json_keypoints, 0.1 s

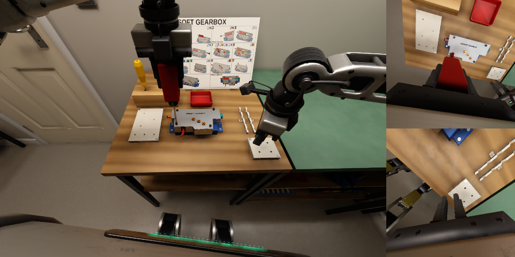R 360 -160 102, 0 0 -100, 92 -39 0, 16. L 420 99 231, 0 0 -100, 13 -99 0, 42. Base. Head 6 52. Camera 114 8 438, 61 6 -79, 11 -99 0
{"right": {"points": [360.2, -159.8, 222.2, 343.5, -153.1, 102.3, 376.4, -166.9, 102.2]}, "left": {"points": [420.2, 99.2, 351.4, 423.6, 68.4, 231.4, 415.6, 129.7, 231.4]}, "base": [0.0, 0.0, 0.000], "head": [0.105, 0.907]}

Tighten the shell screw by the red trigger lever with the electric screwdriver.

{"right": {"points": [360.4, -160.0, 221.8, 343.7, -153.1, 101.9, 376.6, -166.9, 101.8]}, "left": {"points": [420.1, 99.2, 349.2, 423.6, 73.5, 229.2, 416.9, 124.8, 229.2]}}
